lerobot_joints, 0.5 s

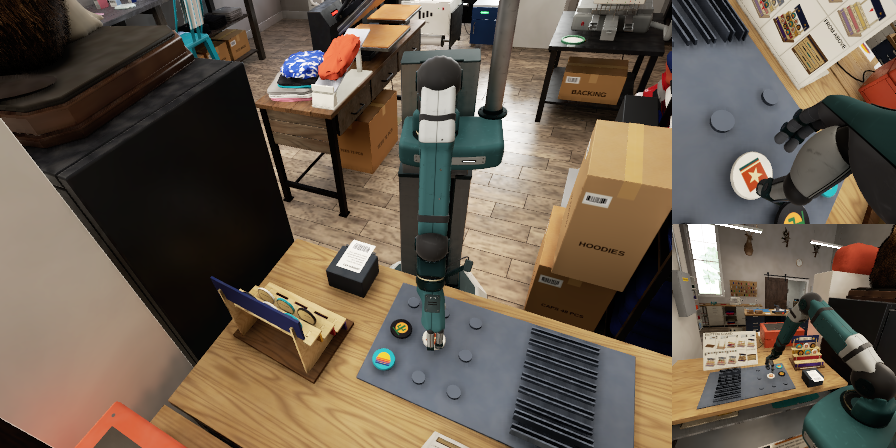R joints -3 50 99 1 0, 644 41 952, -12 0 -99, 99 4 -12, 45, tips 15 16 125, 24 77 125, 6 77 125. Torso joints 782. Base. Camera 1194 41 1845, -69 -26 -68, -23 96 -13
{"j1.pos": -2.6, "j2.pos": 49.6, "j3.pos": 99.1, "j4.pos": 1.5, "j5.pos": 0.1, "grip.pos": 47, "thumb_x.pos": 15.0, "thumb_y.pos": 16.4, "thumb_z.pos": 124.6, "index_x.pos": 23.6, "index_y.pos": 76.7, "index_z.pos": 125.2, "middle_x.pos": 6.4, "middle_y.pos": 76.9, "middle_z.pos": 125.1, "t1.pos": 781.6, "forward.pos": 0.0, "left.pos": 0.0, "turn_left.pos": 0.0}

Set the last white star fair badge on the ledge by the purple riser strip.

{"j1.pos": -2.7, "j2.pos": 53.3, "j3.pos": 98.1, "j4.pos": -1.2, "j5.pos": 0.2, "grip.pos": 48, "thumb_x.pos": 15.1, "thumb_y.pos": 16.1, "thumb_z.pos": 124.5, "index_x.pos": 23.3, "index_y.pos": 77.1, "index_z.pos": 125.1, "middle_x.pos": 6.3, "middle_y.pos": 76.9, "middle_z.pos": 125.0, "t1.pos": 781.6, "forward.pos": 0.1, "left.pos": 0.0, "turn_left.pos": 0.0}
